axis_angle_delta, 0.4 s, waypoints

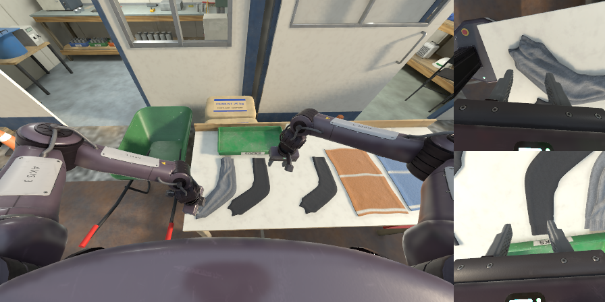R 494 -237 1018, 9 0 -100, 4 100 0, 55. L 329 130 928, 6 -3 -100, 97 -22 6, 50. Base. Head 0 54. Camera 130 -1 1637, 58 0 -81, 0 -100 0

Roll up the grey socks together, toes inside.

right position: 0.0 0.0 0.0
left position: -0.4 0.5 -2.9; rotation: -0.03 -0.08 -1.00 26.5
base: 0.0 0.0 0.0
